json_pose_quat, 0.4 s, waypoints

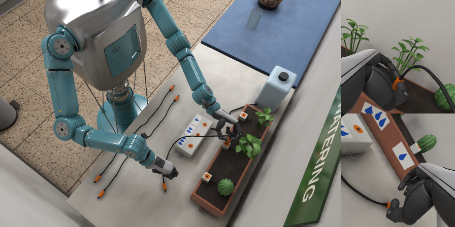R 609 -301 901, 13 -13 -98, 94 34 8, 13, tips 17 27 106, 17 67 108, 7 44 74. L 748 -58 1004, 56 -72 -41, -79 -61 0, 3, tips 19 -33 107, 20 -57 108, 6 -46 62. Base. Camera 773 -510 1914, -28 39 -88, 79 61 2
{"right": {"position": [0.609, -0.301, 0.901], "rotation": [0.092, 0.574, 0.814, -0.015], "gripper": 0.013, "thumb": [0.017, 0.027, 0.106], "index": [0.017, 0.067, 0.108], "middle": [0.007, 0.044, 0.074]}, "left": {"position": [0.748, -0.058, 1.004], "rotation": [0.237, 0.754, -0.370, 0.488], "gripper": 0.003, "thumb": [0.019, -0.033, 0.107], "index": [0.020, -0.057, 0.108], "middle": [0.006, -0.046, 0.062]}, "base": [0.000, 0.000, 0.000]}

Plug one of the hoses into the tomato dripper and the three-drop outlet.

{"right": {"position": [0.611, -0.325, 0.887], "rotation": [0.178, 0.502, 0.839, -0.107], "gripper": 0.014, "index": [0.018, 0.067, 0.108], "middle": [0.007, 0.044, 0.075]}, "left": {"gripper": 0.000, "thumb": [0.020, -0.042, 0.103], "index": [0.021, -0.047, 0.102]}}
